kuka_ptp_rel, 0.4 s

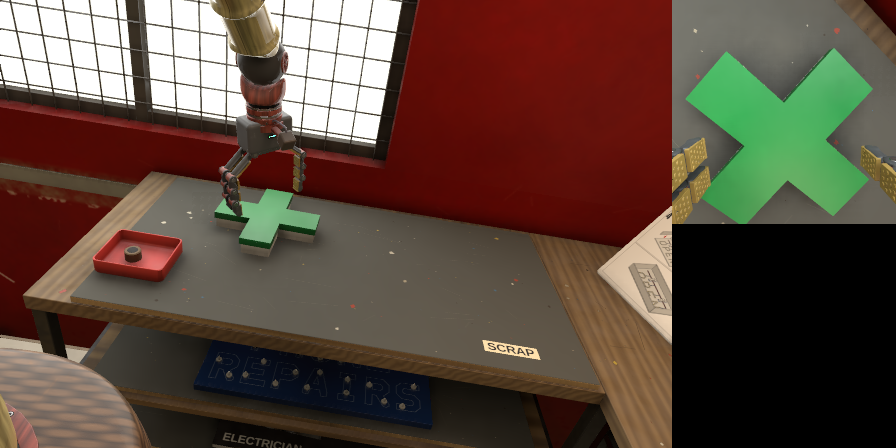R joints 14 33 27 76 -5 38 -49, 691 -182 81, 8 -7 -99, 61 -78 10, 132. Torso joints 288. Camera -134 -265 546, 85 -6 -52, 1 -99 13

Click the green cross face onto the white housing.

PTP_REL {A1 -3.42, A2 -11.65, A3 8.08, A4 7.26, A5 -25.95, A6 -13.30, A7 26.59}
